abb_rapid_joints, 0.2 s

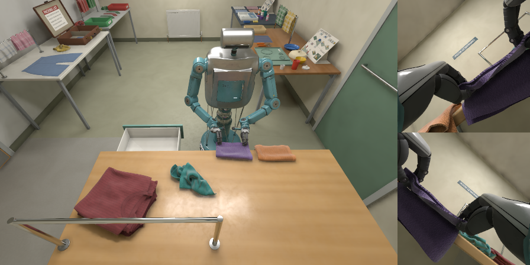R joints 8 17 -40 93 -109 -38 120, 522 -100 824, 89 11 -44, 43 5 90, 2, tips 15 39 124, 21 56 125, 4 56 125. L joints 30 24 -70 91 -80 -59 110, 538 68 827, 87 -10 -48, -47 6 -88, 2, tips 16 -39 123, 21 -56 125, 4 -56 124. Torso joints 279. Base. Camera 1354 -244 1793, -70 0 -72, 0 100 -1
T_ROB_R: MoveAbsJ [7.6,16.5,-39.6,93.1,-108.5,-37.6,120.2], vmax, fine, tool0;
T_ROB_R: g_MoveTo 2.0;
T_ROB_R: Set_thumb [15.4,38.8,123.6];
T_ROB_R: Set_index [21.4,55.5,125.0];
T_ROB_R: Set_middle [3.9,56.0,125.3];
T_ROB_L: MoveAbsJ [29.6,24.0,-69.9,91.0,-79.6,-59.1,110.0], vmax, fine, tool0;
T_ROB_L: g_MoveTo 2.2;
T_ROB_L: Set_thumb [15.7,-38.6,123.2];
T_ROB_L: Set_index [20.8,-56.0,124.8];
T_ROB_L: Set_middle [4.3,-55.6,124.2];
Set_torso [279.2];
Set_base [0.0,0.0,0.0];

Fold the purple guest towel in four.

T_ROB_R: MoveAbsJ [7.6,16.6,-39.8,93.0,-108.7,-37.7,120.3], vmax, fine, tool0;
T_ROB_R: g_MoveTo 0.0;
T_ROB_R: Set_thumb [15.9,43.2,121.6];
T_ROB_R: Set_index [20.9,53.5,123.5];
T_ROB_R: Set_middle [3.9,56.0,124.3];
T_ROB_L: g_MoveTo 0.0;
T_ROB_L: Set_thumb [16.8,-53.7,117.1];
T_ROB_L: Set_index [19.8,-44.7,120.7];
T_ROB_L: Set_middle [4.6,-52.0,122.2];
Set_base [-0.2,-0.3,0.0];
